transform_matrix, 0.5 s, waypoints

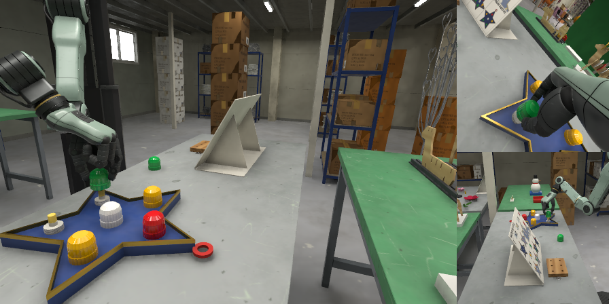R 571 101 99, 1 0 -100, 22 97 0, 23, tips 19 27 148, 20 83 150, 8 54 75, -13 51 68. Base. Camera 1209 192 330, -90 34 -28, 35 94 3
matrix: -0.975 0.223 0.006 0.571 0.223 0.975 -0.004 0.101 -0.007 -0.002 -1.000 0.099; gripper: 0.023; thumb: 0.019 0.027 0.148; index: 0.020 0.083 0.150; middle: 0.008 0.054 0.075; ring: -0.013 0.051 0.068
base: 0.000 0.000 0.000

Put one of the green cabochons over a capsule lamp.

matrix: -0.975 0.224 0.006 0.572 0.224 0.975 -0.004 0.101 -0.007 -0.002 -1.000 0.066; gripper: 0.007; thumb: 0.020 0.038 0.146; index: 0.021 0.071 0.148; ring: -0.013 0.050 0.069
